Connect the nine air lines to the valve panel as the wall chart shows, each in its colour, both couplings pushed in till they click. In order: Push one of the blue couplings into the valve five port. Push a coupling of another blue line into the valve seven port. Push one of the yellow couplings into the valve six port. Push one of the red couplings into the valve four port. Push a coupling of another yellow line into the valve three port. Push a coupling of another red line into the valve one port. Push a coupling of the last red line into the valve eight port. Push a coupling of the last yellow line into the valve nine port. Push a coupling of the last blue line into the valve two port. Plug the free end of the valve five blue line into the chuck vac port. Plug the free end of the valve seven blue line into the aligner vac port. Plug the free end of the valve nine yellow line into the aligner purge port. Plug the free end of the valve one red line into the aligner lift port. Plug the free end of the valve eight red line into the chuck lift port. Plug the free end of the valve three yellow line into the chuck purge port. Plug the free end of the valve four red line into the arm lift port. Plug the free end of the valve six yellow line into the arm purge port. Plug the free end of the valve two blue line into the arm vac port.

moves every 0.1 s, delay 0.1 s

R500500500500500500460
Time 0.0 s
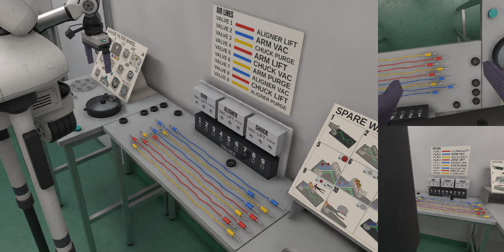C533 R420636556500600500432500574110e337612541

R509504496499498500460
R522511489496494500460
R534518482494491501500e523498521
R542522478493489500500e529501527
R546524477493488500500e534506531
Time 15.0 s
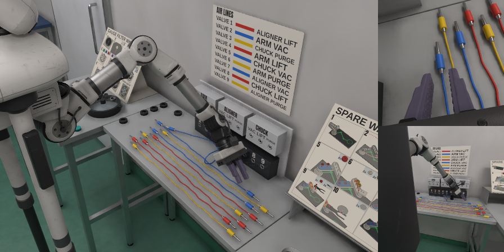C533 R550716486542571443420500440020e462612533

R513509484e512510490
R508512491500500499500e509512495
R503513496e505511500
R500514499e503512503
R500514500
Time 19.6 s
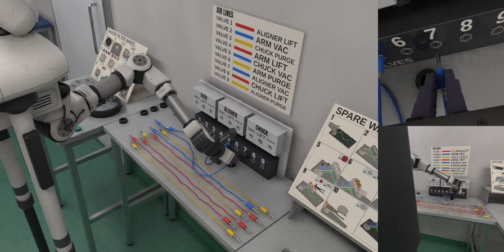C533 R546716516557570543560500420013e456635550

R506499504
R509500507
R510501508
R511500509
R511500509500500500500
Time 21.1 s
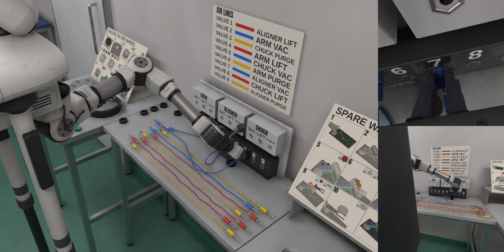C533 R554716522556571542560500420013e457637550

hold
R500500500501500500514
R500500500501500500510
hold
hold
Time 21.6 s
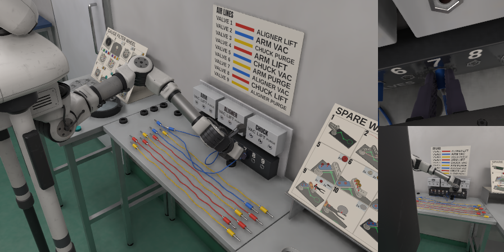C533 R554716522556571543560500420025e457637550

hold
hold
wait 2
R494486494500502500500e495487502
R489473487500506500500e490478504
R492475482500512500500e488479505
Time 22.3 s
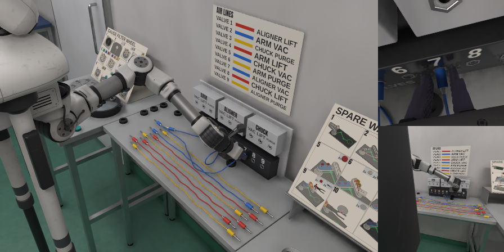C533 R553714521557570542559500419023e456635550

R498487478499516500500e490488505
R503498477499518500500e493495504
R505503477500519500500
R506504477500520500500
R505504477500519500500
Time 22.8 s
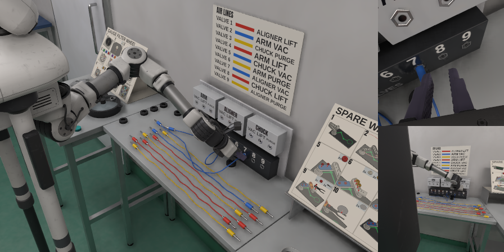C533 R552708510567570525534500406023e452629552

R505505478500519500500
R505505477500519500500e500499500
R505505478500519500500e501495498
R505504477499519500500
R504505477499519500500
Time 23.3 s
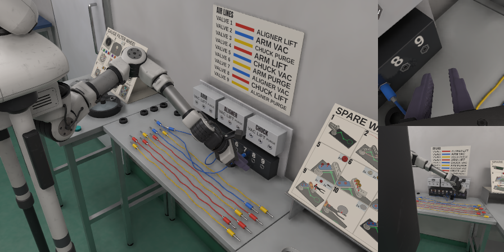C533 R554710498571570500500501400023e452629553

R504504477500519500500
R504504478500519500500
R503505478500519500500
R502505477500520501500e510490488
R502505478500519501500e512490485
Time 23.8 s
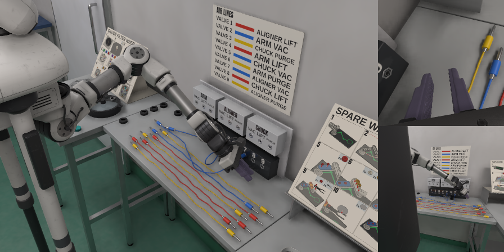C533 R556713486567571476465500406023e455626549

R503504482499515500500e512486483
R502503486500512500500e511488484
R502501488500510500500e506502495
R502502487500511500500e499528512
R501505483500515500500
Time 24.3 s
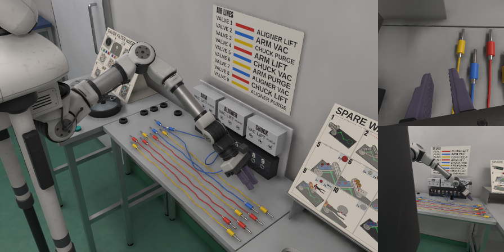C533 R557714477557571459442500419023e460622542

R501505481500517500500
R501503483500516500500
R501502487500512499500
R500501493
R500500498500502500500
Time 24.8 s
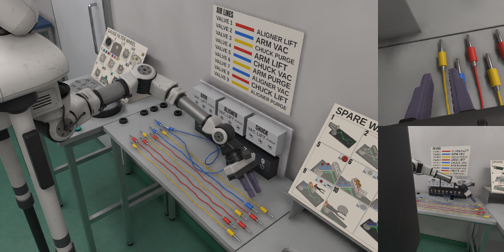C533 R558716468545571445422500437023e460646548

hold
hold
R508503491500501500497
R515506482500503500500
R515509480500503500500
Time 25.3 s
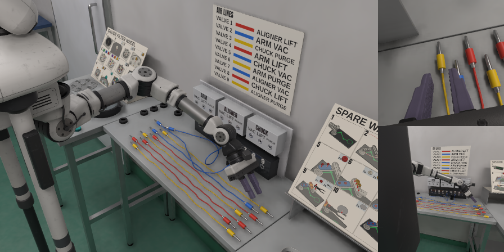C533 R559716467544571445422500438023e461647547

R513510485500502500500
R507511492
R502513497
R501514500
R500514500
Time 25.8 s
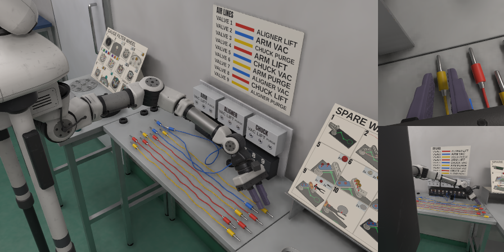C533 R564723460542571443419500441020e466655541

R500509500
hold
hold
R500502500500500500481
hold
hold
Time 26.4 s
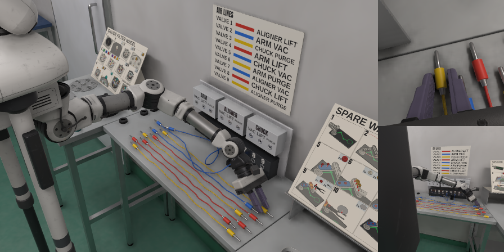C533 R564725460542571443419500441020e466656540

hold
hold
hold
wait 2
R501485501500497500500
R500470504500492500500
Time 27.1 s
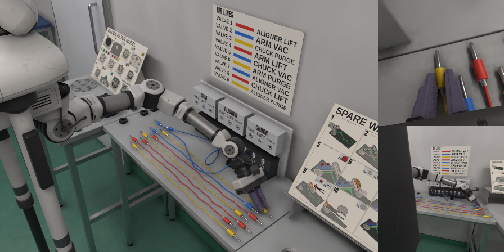C533 R564725460542571443419500441012e466656540

R497466512501486500500
R493475518501483500500
R493487518500486500500
R494496514499490500500
R496499512500492500500
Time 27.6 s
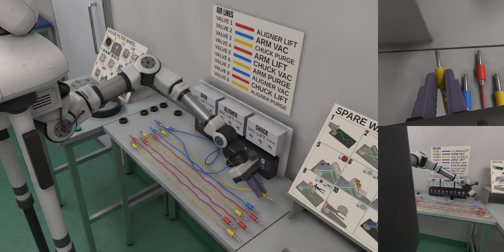C533 R562713467555571455436500423012e464627539

R496499513500492500500e502465481
R493500513500491501500e496481495
R489500519500486501500e484514525
R488498526500482501500e476532541
R490495530500480499500e476530536
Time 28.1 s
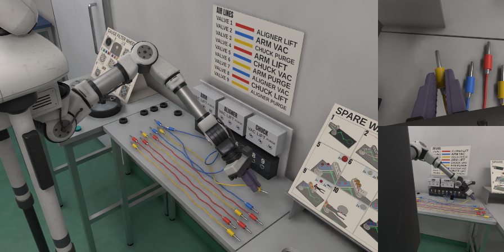C533 R558713475562571467452500412012e459625544

R489496529500480499500e479521526
R488497528500480499500e482517520
R488497529500481500500e484512516
R487498529500481500500e487509512
R486498529500481500500e488504509
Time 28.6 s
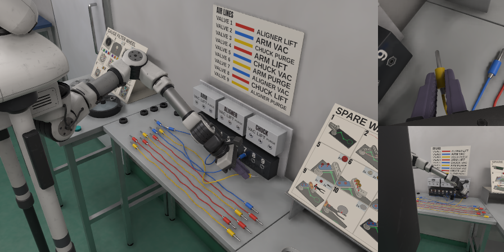C533 R553711490570571488483500401012e451632554

R486498528500480500500e491504507
R486498529500480500500e492503506
R486498529500481500500e492500505
R485499529501481500500
R485498528501481501500e497495501
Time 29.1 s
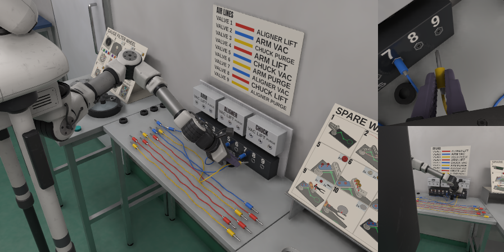C533 R545710505570571513519500402012e446634558

R486499529500481500500e498493500
R487504529500480500500e500499500
R490511527500481500500e502507500
R495517523500485501500e506512498
R498518517501489500500e507514498
